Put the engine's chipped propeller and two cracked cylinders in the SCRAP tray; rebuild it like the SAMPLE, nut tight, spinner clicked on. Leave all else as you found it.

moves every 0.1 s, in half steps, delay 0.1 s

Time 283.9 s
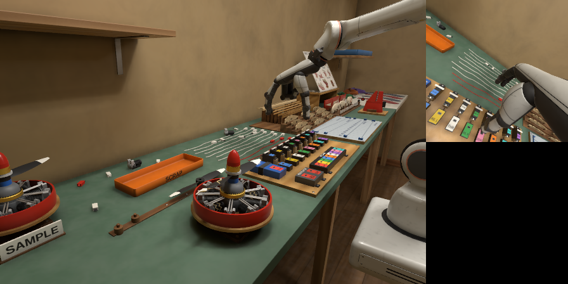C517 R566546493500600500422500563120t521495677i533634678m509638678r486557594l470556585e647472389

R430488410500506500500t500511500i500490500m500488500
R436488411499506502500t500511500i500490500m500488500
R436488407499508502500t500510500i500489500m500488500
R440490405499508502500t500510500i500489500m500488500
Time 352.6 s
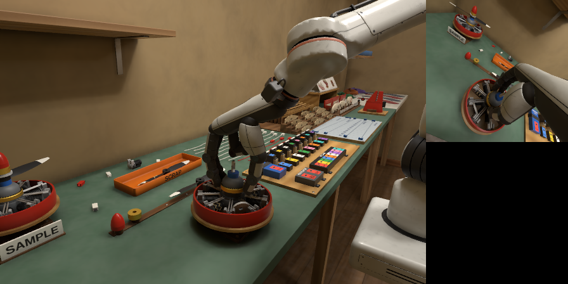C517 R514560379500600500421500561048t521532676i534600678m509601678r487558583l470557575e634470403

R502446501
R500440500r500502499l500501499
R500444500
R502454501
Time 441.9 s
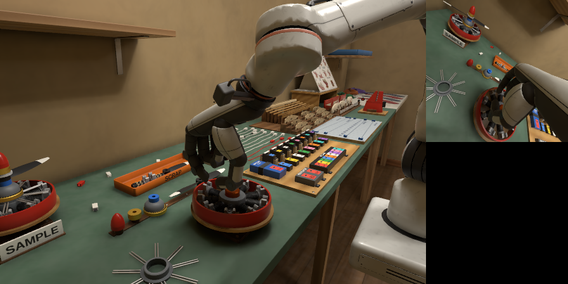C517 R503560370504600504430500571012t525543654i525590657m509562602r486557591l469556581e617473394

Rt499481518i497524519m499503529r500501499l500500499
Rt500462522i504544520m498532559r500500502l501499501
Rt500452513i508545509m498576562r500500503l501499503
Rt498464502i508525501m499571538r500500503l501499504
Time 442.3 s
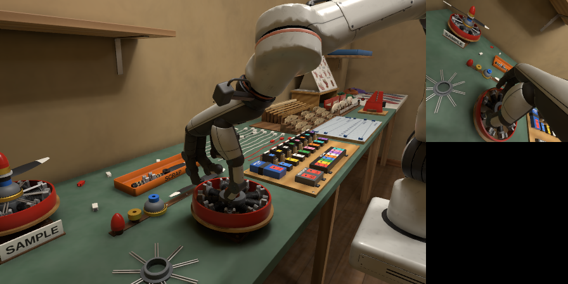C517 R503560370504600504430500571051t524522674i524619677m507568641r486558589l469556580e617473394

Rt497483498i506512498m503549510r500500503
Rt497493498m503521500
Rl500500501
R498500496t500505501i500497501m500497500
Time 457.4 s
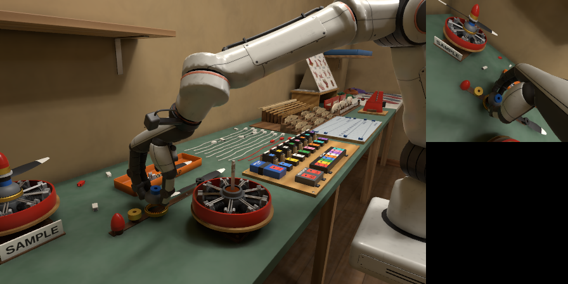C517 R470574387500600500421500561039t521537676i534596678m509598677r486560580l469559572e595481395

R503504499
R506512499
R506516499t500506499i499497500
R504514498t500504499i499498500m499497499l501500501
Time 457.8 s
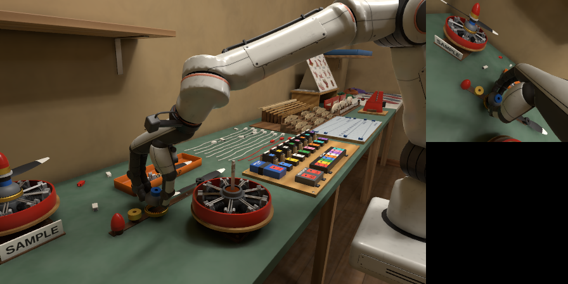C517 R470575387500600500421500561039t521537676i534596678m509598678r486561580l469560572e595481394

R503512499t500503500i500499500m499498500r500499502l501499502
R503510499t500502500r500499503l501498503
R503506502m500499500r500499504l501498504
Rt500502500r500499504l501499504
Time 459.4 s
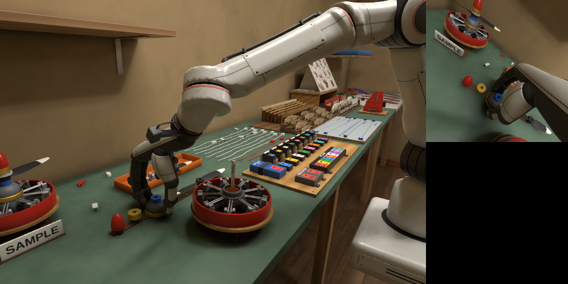C517 R470579387500600500421500561056t521528677i534605678m509606678r486558587l470556579e594482394

Rr500500503
Rr500500503l500500502
Rl500500502
hold
hold
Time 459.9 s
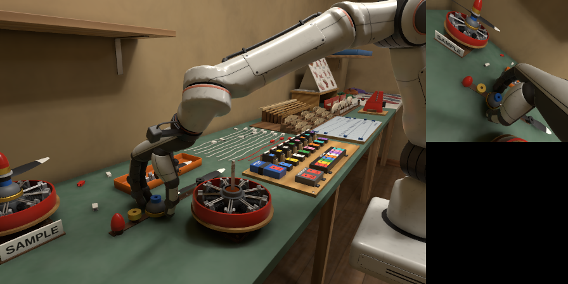C517 R470579387500600500421500561063t521524677i534608678m509609678r486557594l470555585e594482394

R504506500
R504512500
R504508500
hold
hold
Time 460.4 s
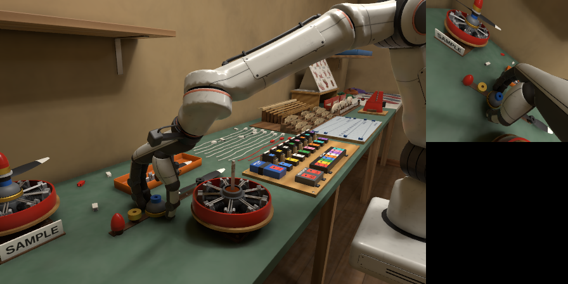C517 R471581387500600500421500561063t521524677i534608678m509609678r486557594l470555585e594482394

Rt500504500i500497500m500497500
Rt500509500i500491500m500491500
Rt500503500i499499500m500499500
Rt501507499i499498500m500498499r499501499l500500499
Rt501511498i499496499m500495499r500500496l501500496
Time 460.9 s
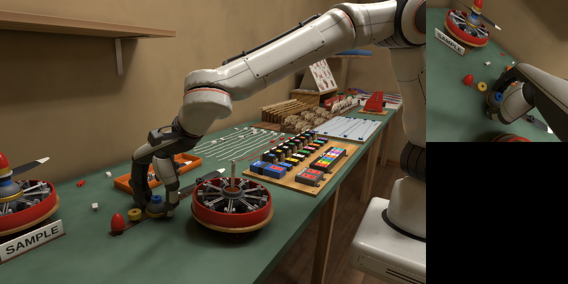C517 R471581386500600500421500561052t521529677i534602678m509603678r486557594l470555585e594482394

Rt501512498i500493499m500493499r500500496
Rr500500496l501501496
Rr500500496l501501496
R502496501r500500496
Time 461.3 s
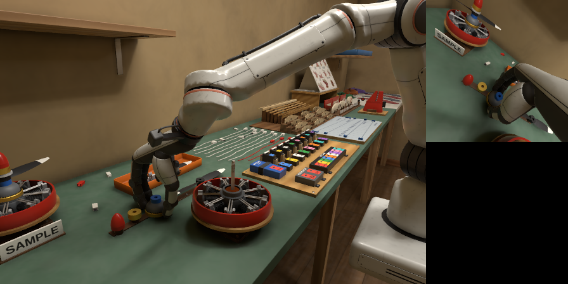C517 R471581387500600500421500561047t522533676i534601678m509602678r486557589l470556580e594482394

R502492501r500501496l500501497
R502488501r499501496l500501497
R502480501
R502474501t500510498i499495499r499501497l500501497
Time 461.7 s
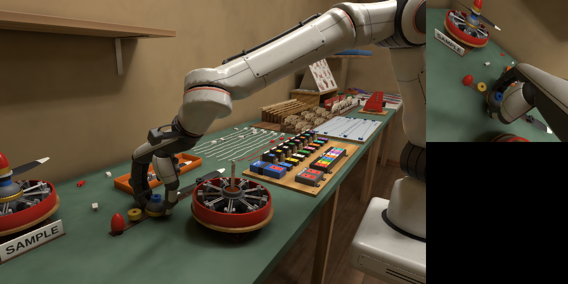C517 R471580387500600500421500561047t522533676i534601678m509601678r486557584l470557576e594482394

R502468501
R502470501
R503482499m500495499r500502498l500501499
hold
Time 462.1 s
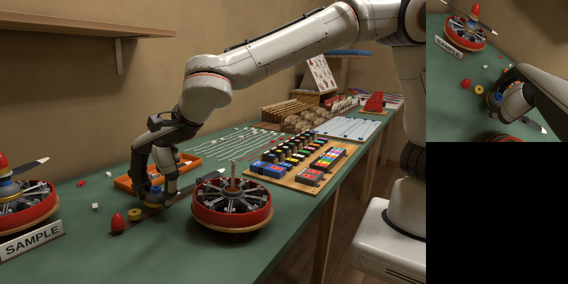C517 R471574387500600500421500561047t521534676i534601678m509601678r486558581l469558573e596481395

hold
R502498501t502509498r500502499
R502494501
R503484499502500497500
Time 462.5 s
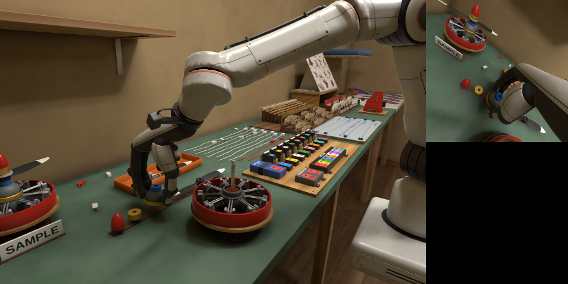C517 R471574387500600500421500561047t522533676i534601678m509601678r486561579l469559572e596481395

R506472499504500493500
R517462496503500495500
R532456494
R548448492
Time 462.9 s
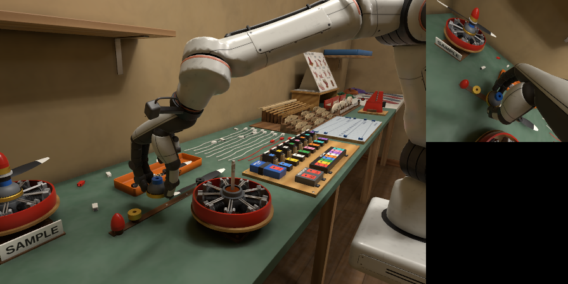C517 R473568386503600502421501561047t522533676i534601678m509601678r486561579l469559572e597480394

R556448491
R564446489501500498500
R567444488
R567444488
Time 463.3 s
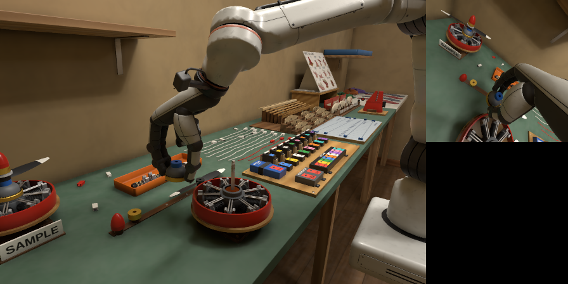C517 R485556384503600502421501561047t522533676i534601678m509601678r486561579l469559572e608475396

R564444489
R564444489
R564446489
R560450491
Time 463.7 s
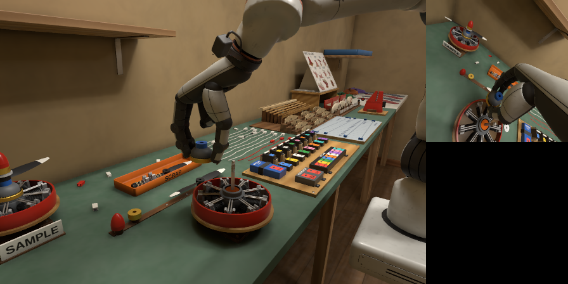C517 R499545381503600502421501561047t522533676i534601678m509601678r486561579l469559572e622471399

R556456491
R550478492
R545500493
R528520497
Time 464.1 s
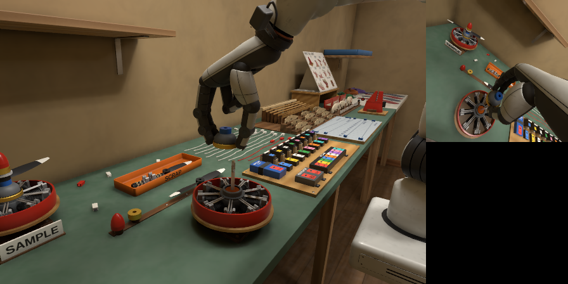C517 R511538379503600502421501561047t522533676i534601678m509601678r486561579l469559572e632470402

R513526499
R504518500
hold
hold
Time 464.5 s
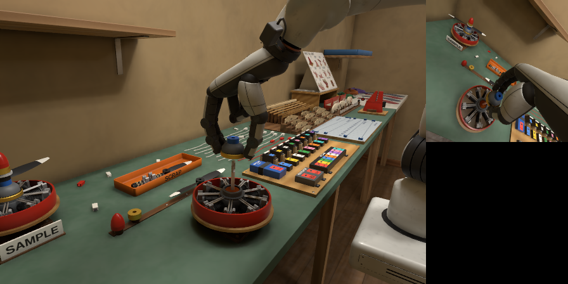C517 R514543379504600502421501561047t522533676i534601678m509601678r486561579l469559572e634470403

hold
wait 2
R502500501t500509499m500495498
hold
hold
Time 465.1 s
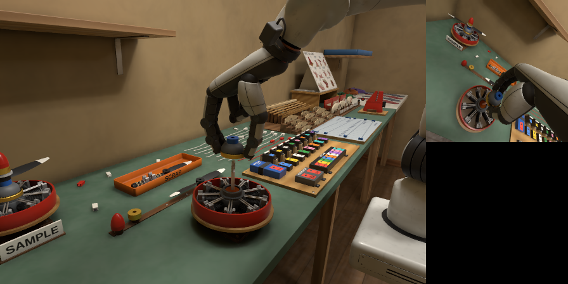C517 R514543379504600502421501561047t522533676i534601678m509601678r486561579l469559572e634470403

hold
R503510502t500507499i500496500m500497500
R506522502
R506528502i500495500m500496500
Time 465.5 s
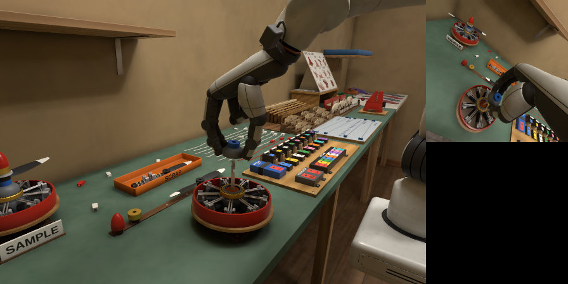C517 R514544379504600502421501561039t522538676i533598678m509598677r486561579l469559572e634470403

R504526500t501507498i499495499m500495499
R502524501i499495499
R504526500500500500500t501505499m500496499
R503524499
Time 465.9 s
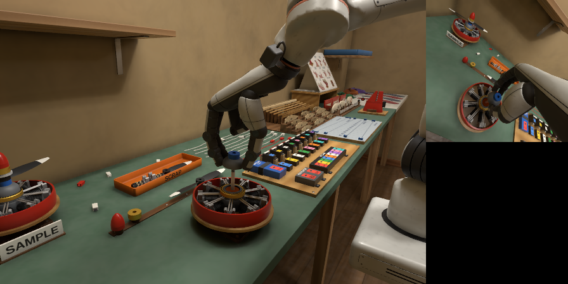C517 R514550379504600503421501561038t521538676i533598678m509597678r486561579l469559572e634470403

R503526499
R502534501
R500540500
R500538500
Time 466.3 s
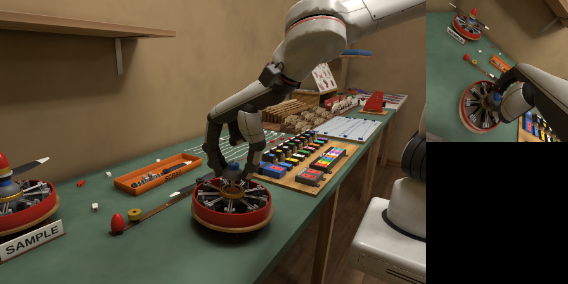C517 R514557379504600503421501561038t521538676i533598678m509597678r486561579l469559572e633470403

R500530500
R502526501t502504500i500496500r499500501
R503522499m500497499l501500501
R503512499t502501500i500498500m500499500r500499502l501499502
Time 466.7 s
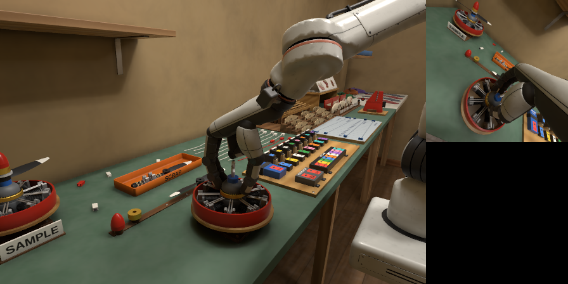C517 R513563379503600503421501561038t521537676i534597678m509597677r486561580l469559573e631470402

Ri500499500r500498504l501498503
Rt502501500r500498505l501498504
Rt501501500r500499505l501499504
Ri500499500m500499500r500499504l501499504
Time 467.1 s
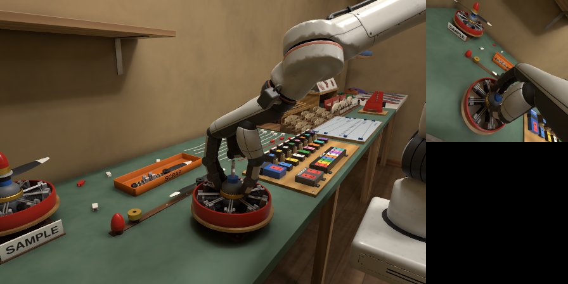C517 R513563379503600503421501561039t521537676i534597678m509597678r486559585l469557577e631470402

R503500502t501500501r500499504l501499503
R503492502l501500503
Rt501500500i500499500r500500502
R501498503l500500501
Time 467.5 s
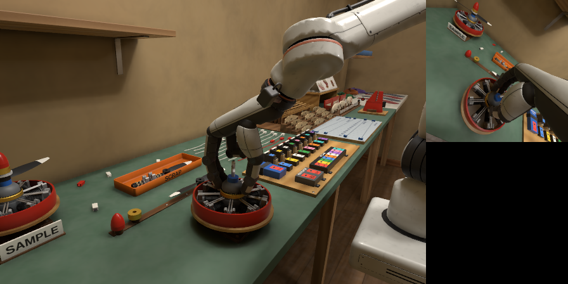C517 R514562379503600503421501561040t521536677i534598678m509598678r486558589l470556581e631470402

R501508503r500500501
R502514504
R503512502m501500500l501500501
Rr500500501
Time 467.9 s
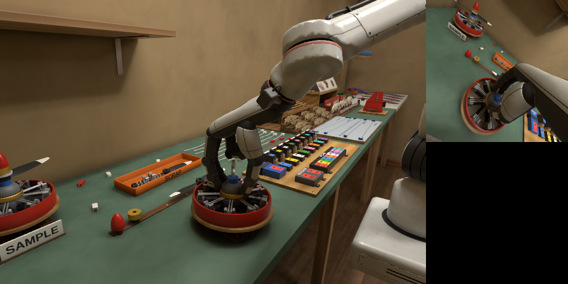C517 R513563379503600503421501561041t521535677i534597678m509597678r486558590l469556582e631470402

hold
hold
R503500502m499500500
R504492500
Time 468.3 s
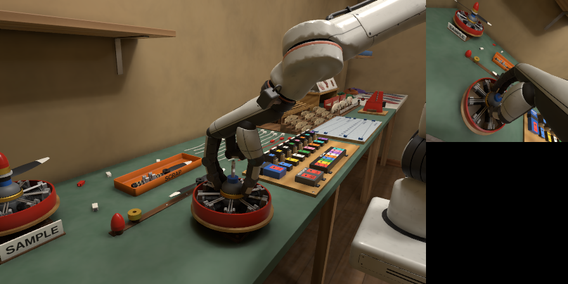C517 R513563379503600503421501561041t521535677i534598678m509598678r486558591l470556583e631470402

R504492498
R502498497
R501508498t500499500i499499499r500499502l500500502
R503514499m501499500
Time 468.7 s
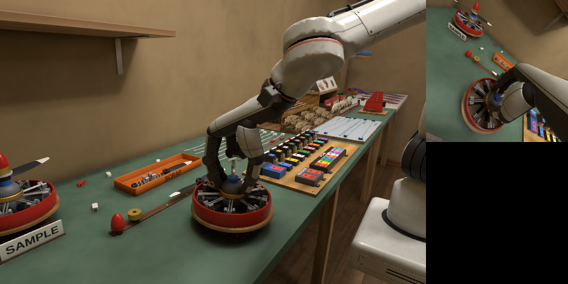C517 R514562379503600503421501561040t521536676i534598679m508598678r486558591l470556583e631470402

R504512500m501499500r500500502
R504510500r500500501
Rt500501500m500498500
R504510500
